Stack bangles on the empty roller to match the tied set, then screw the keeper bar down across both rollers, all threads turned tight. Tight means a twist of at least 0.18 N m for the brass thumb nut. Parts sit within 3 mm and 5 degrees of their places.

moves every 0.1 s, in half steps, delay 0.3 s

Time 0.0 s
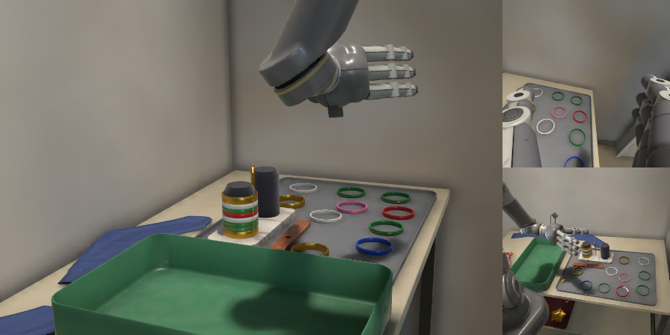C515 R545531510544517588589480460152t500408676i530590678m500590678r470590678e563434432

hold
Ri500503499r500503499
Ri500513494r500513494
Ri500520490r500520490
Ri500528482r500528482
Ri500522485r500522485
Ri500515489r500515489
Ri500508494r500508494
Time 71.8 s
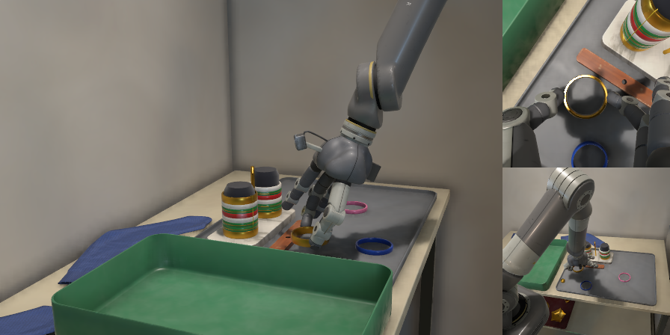C515 R525592503458591496488498599064t500455676i530608671m500542678r470608670e599440496

R484450585t500508499m500487498r500500499e478492476
R481464593500498500500i500496502r500498501
R477472595500498500500i500495502
R469480593500496500500
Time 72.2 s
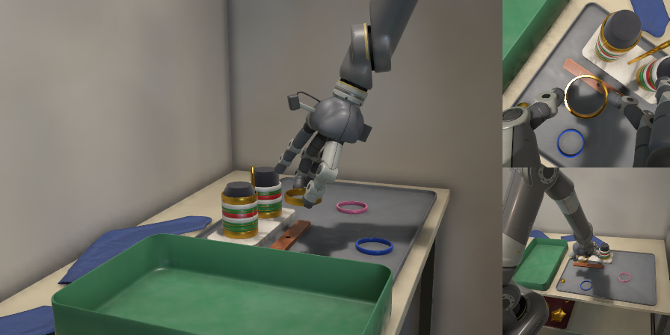C515 R522577516458590495485499599064t500455676i530605672m500542678r470600674e593432483

R463488584i500495502r500497501
R461496573503498499500i500495502
R459502554
R462506539502498501500r500497501
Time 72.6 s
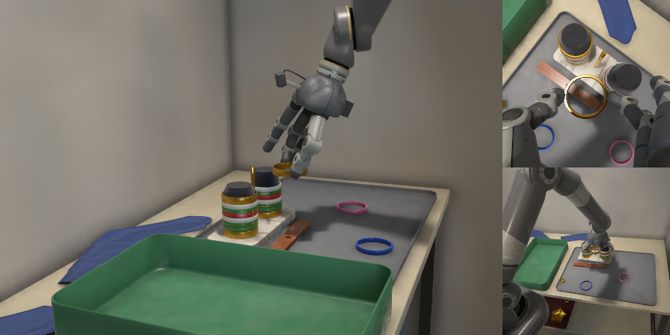C515 R516571537458591493483500599064t500455676i530600674m500542678r470599675e587438489

R472508527
R484506516
R491502506
hold
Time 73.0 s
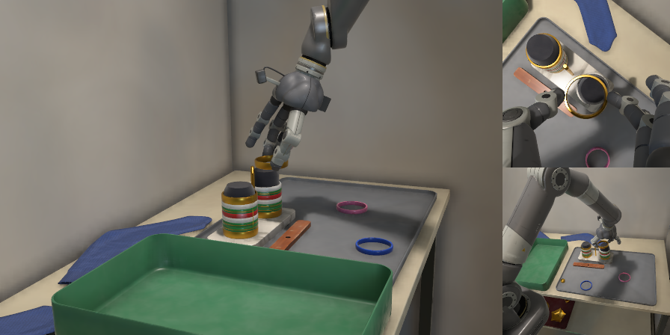C515 R508572548459591493481499598064t500455676i530596676m500542678r470596676e582445493

hold
hold
R502506501
R500516500
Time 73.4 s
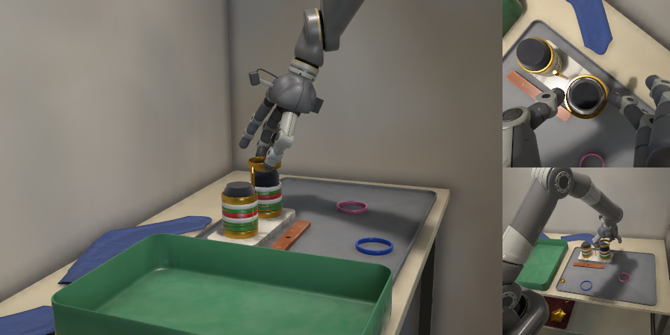C515 R506573549458591493481499598064t500455676i530595676m500542678r470594676e581446494

R500524500
R501528498
R501532498
R500530500
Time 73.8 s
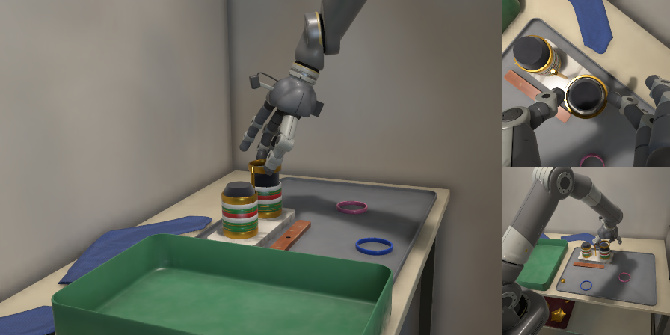C515 R506576549458591493481498598064t500455676i530595676m500542678r470594676e581448495

R500516500
hold
hold
hold
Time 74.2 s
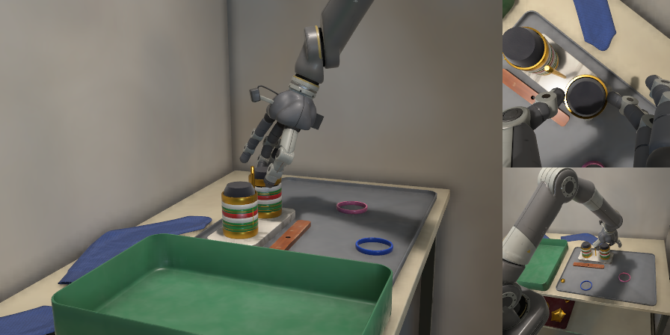C515 R506582549458591493481499598064t500455676i530595676m500542678r470594676e580451498

Rt500506499m500490498
R500500500t500502500m500497500
Rt500499500m500501500
Rt500498500m500502500
Rt500496500m500503500
Rt500495500m500504500
Rt500496500
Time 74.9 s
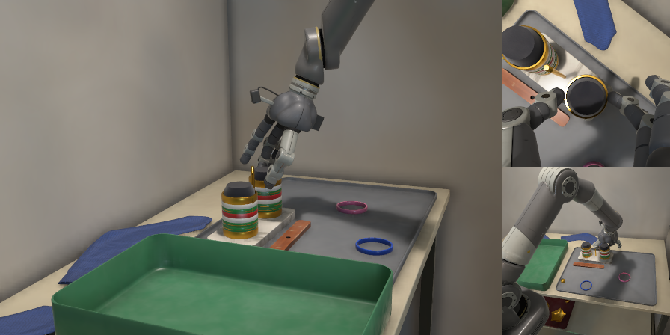C515 R506582549458591493481498598067t500454676i530595676m500544678r470594676e580451498

Rt500498500i500514493r500515492
R504498501498502499500t500499500i500520489r500517491
R526488501498508499500i500520488m500501500r500517490
R550478497501514498500i500516489r500516489
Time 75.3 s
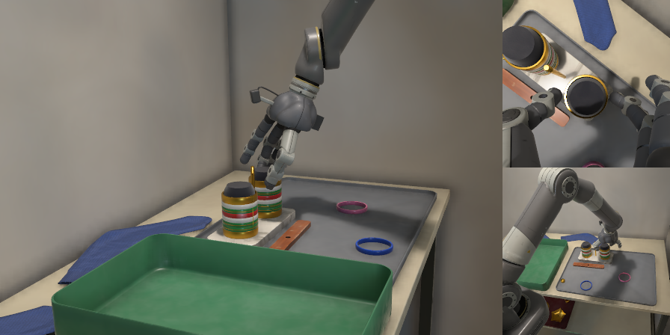C515 R506582549458591493481498598074t500451676i530597675m500547678r470597675e580451498

R560482482499524497500i500511491r500514489
R552492462499532494500
R533510440500534493500i500504496r500506495
R516524422499536494500
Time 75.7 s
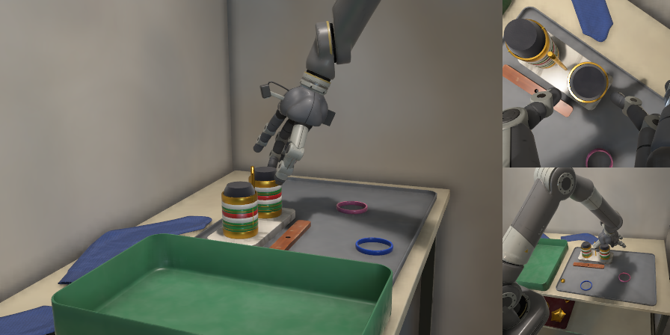C515 R516578548459591498493499600076t500449676i530620661m500548678r470618662e584444494

R504536408499536494500
R497542404500536493500
R497540411500530493500
R497532426499524494500
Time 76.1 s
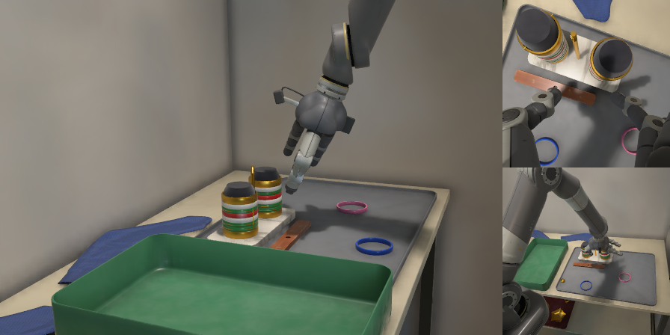C515 R520583532463593508521500598075t500450676i530624657m500548678r470624657e583437484

R499518458499514497500
hold
hold
hold
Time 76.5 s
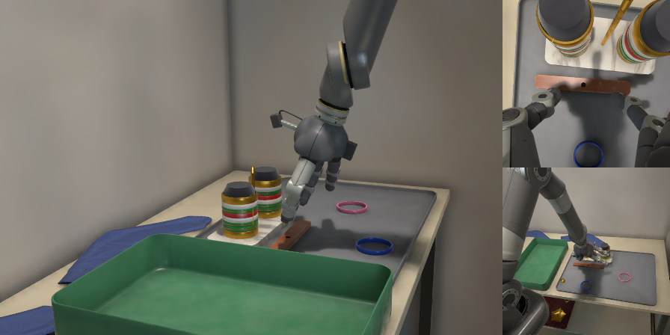C515 R520590517469594515539498592075t500450676i530624657m500548678r470624657e577437479

R489518505
R482536509
R483540508
R488534507
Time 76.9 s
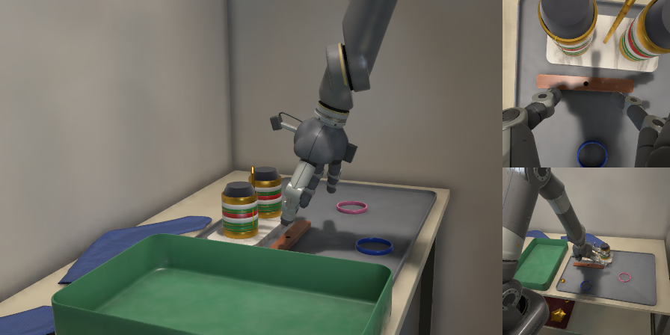C515 R519591517469594515539498592075t500450676i530624657m500548678r470624657e576438480

R494530501
R497526501
R499514502
R502506501
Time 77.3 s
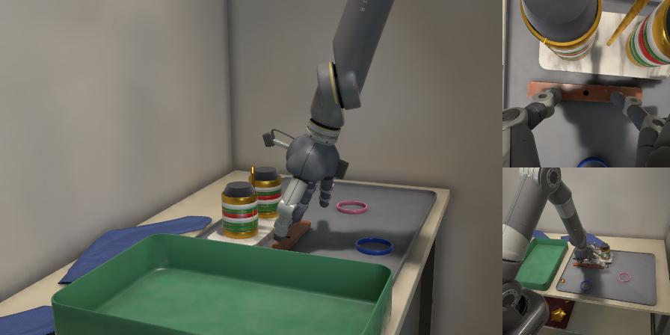C515 R516600518469594514539498592075t500450676i530624657m500548678r470624657e574445487

hold
hold
R512506496
R524506490
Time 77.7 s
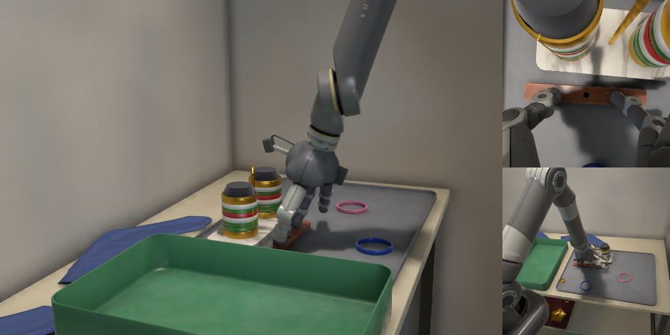C515 R516601518469594514539499592076t500449676i530624657m500548678r470624657e575446490

R531506487
R531506487
R531506487t500500501
R529506488
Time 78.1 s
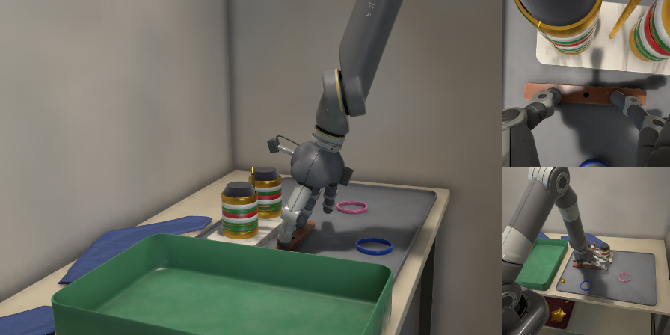C515 R520601517469594514539499592076t500449676i530624657m500548678r470624657e580446493

R519506493
hold
hold
R504490498
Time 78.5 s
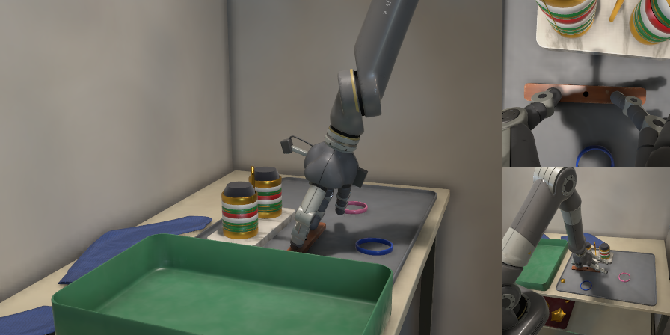C515 R525601515468594514539499592076t500449676i530624657m500548678r470624657e586446497

R504472498
R498460499
R500462500t500500499
R500478500
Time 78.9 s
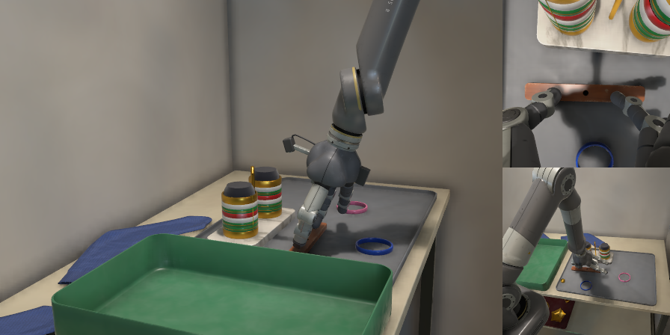C515 R526598515469594514539499592076t500449677i530624657m500549678r470624657e586443493

hold
hold
hold
Rt500494502m500506501
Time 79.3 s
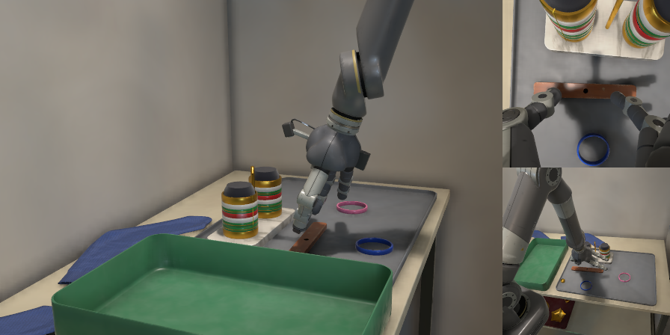C515 R525593514469594514539499592076t500449676i530624657m500549678r470624657e584438486

Rt500481504m500520503
Rt500466503m500531502
Rt500467500m500531500
Rt500473496m500524497
Rt500486496
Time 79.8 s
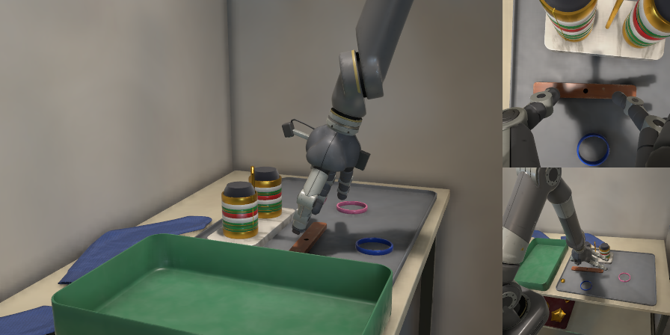C515 R525593514469594514539499592098t500439678i530624657m500560681r470624657e584438486

Rt500493497
hold
R502500501500502500500t500502499m500497499
R500500500497510501500t500511500m500489500
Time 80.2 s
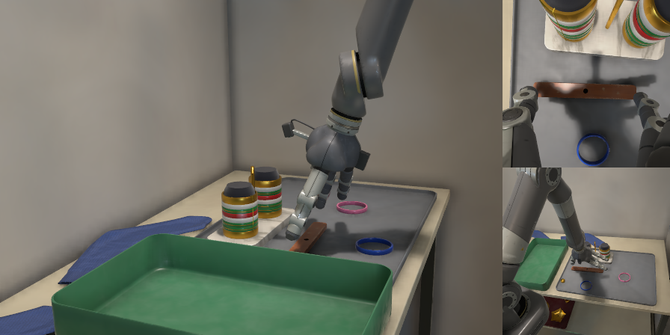C515 R525593514469594514539498592152t500410677i530624657m500589679r470624657e584438486

R501500498494520501500t500512500m500489500
R501500498493528503500t500511500m500489500
R501502498492532502500t500508499m500490499
R501502498492534502500t500507499m500490499
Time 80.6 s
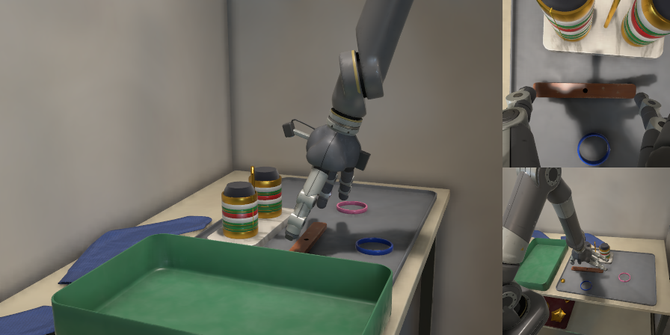C515 R525593514470594515544500590144t500415676i530624657m500582679r470624657e583438485

R498500499492534502500t500506500m500489500
R501502498492532502500t500506500m500488500
R499502497492532502500t500507500m500488500
R501502498492534502500t500508500m500488500
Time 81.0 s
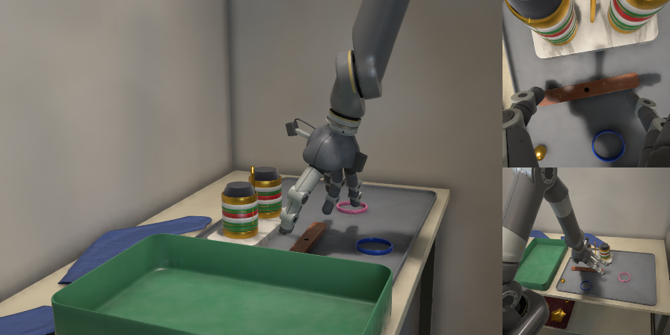C515 R526593514472595516565506576121t500425676i530624657m500569678r470624657e579438481

R500500500492534502500t500509500m500488500
R501502498492534502500t500509500m500488498
R499502497493534503500t500509500m500488493
R500500500494532501500t500509500m500488487
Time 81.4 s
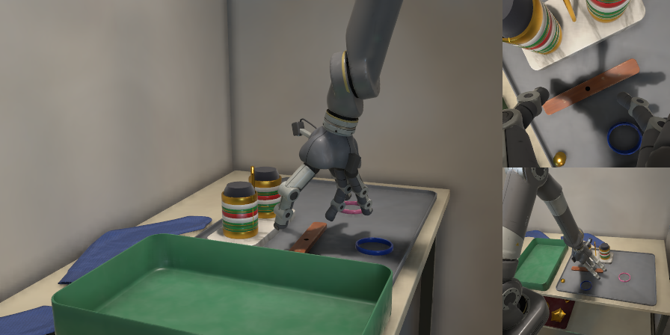C515 R526593514474595516582512556100t500432676i530624657m500555678r470624657e572438473

R502500501493532500500t500509500m500487484
R499502497492534502500t500510500m500489489
R501502498492534502500t500510498m500491494
R502502501492532502500t500511491m500498498
